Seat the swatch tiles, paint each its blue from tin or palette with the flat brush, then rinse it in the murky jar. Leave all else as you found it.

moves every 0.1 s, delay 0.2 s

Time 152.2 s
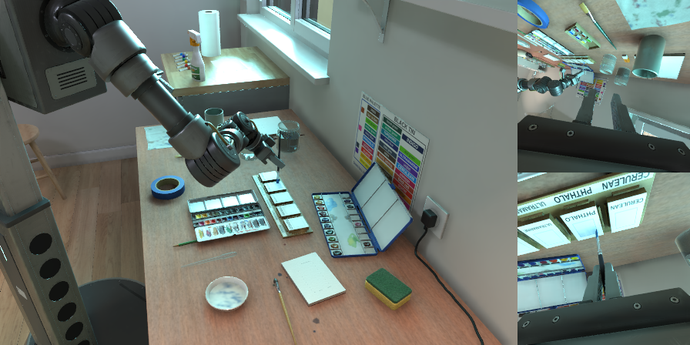C532 R520675536566573519473499596006e474620449 L414643621579547460540509591026e312609611

R501503491
R496503511
R491503524
R491503523
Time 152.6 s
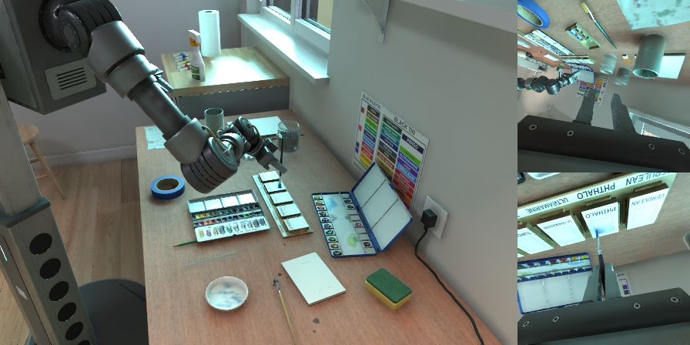C532 R522675528565573520472498596006e473619442 L414643621579547460540509591026e312609611

R496502506
R501502487
R505503475
R505502476
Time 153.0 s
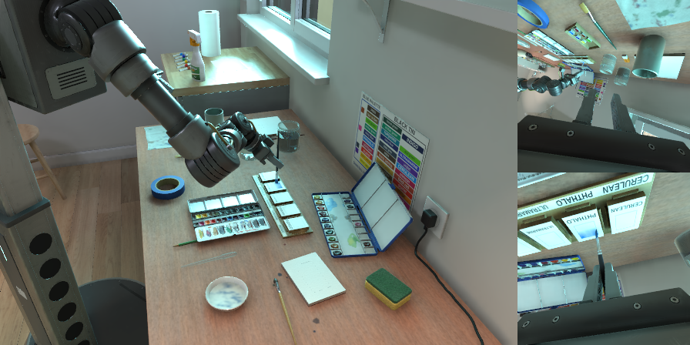C532 R519675535566573519473500596006e474620449 L414643621579547460540509591026e312609611

R501503492
R495503511
R491502523
R491502523
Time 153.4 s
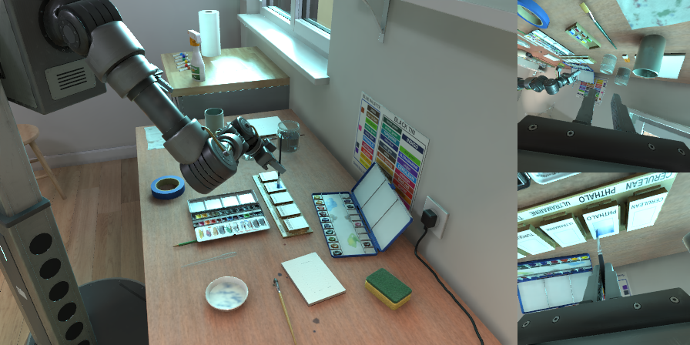C532 R520675528565573520472498596006e473619442 L414643621579547460540509591026e312609611

R496502507
R502502488
R505502475e499495476
R505502474e500493478
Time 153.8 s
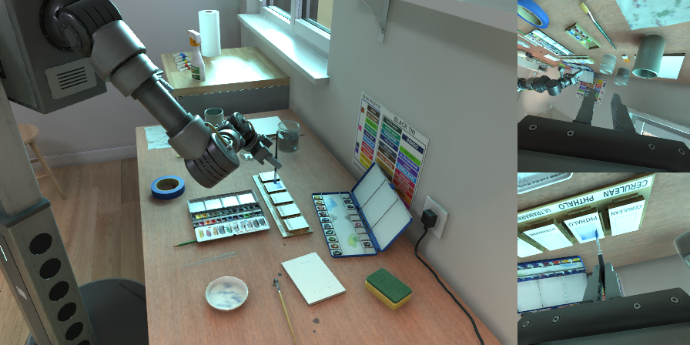C532 R518675535566573519473499596006e474620449 L414643621579547460540509591026e312609611

R501502492e501497494
R495502511
R491502524
R492502523
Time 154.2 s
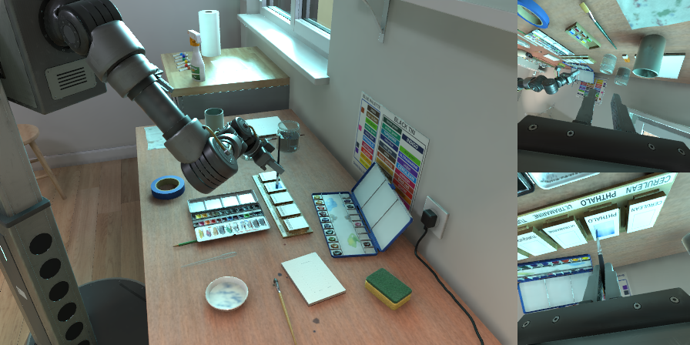C532 R519675527565573520472498596006e473618442 L414643621579547460540509591026e312609611

R496502507
R502502487
R505502475
R505502475
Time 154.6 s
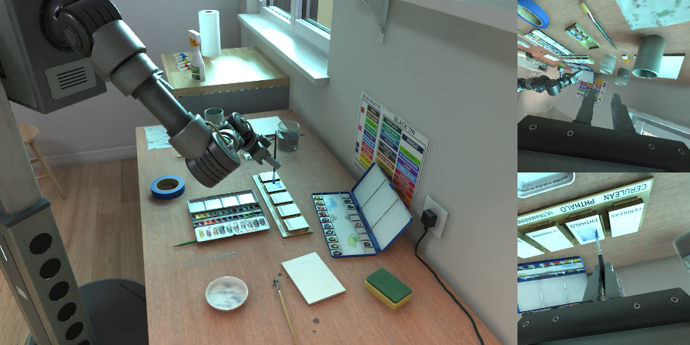C532 R517675535566573519473499596006e474619448 L414643621579547460540509591026e312609611

R500502492
R495502512
R491502524
R492502523
